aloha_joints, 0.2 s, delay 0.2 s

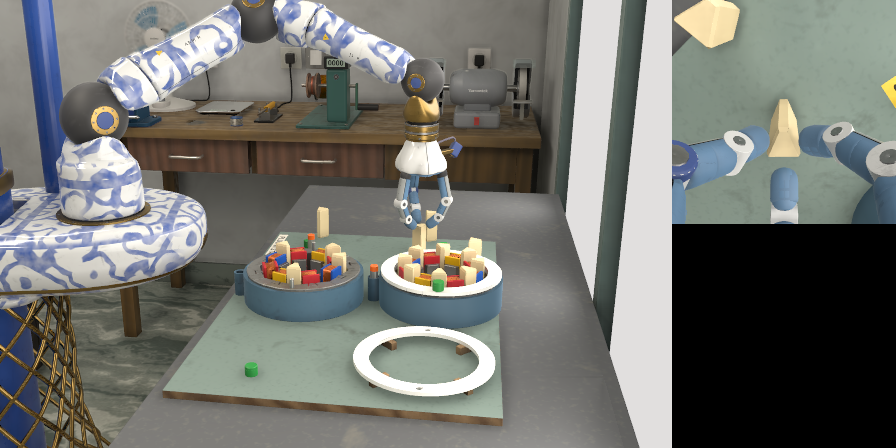R joints -33 60 -54 78 50 67 55, 618 28 81, 0 1 -100, 15 -99 0, 22, tips 0 -19 147, 17 10 147, -17 10 146. Torso joints 524. Base. Camera 421 -1359 528, 3 95 -31, 100 -4 -1
[-0.576, 1.043, -0.950, 1.360, 0.873, 1.174, 0.954, 0.16, 0.000, -0.019, 0.147, 0.017, 0.010, 0.147, -0.017, 0.010, 0.146, 0.524, 0.000, 0.000, 0.000]

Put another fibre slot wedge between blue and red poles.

[-0.574, 1.054, -0.941, 1.365, 0.880, 1.157, 0.950, 0.14, 0.000, -0.017, 0.147, 0.015, 0.009, 0.147, -0.015, 0.009, 0.146, 0.524, 0.000, 0.000, 0.000]
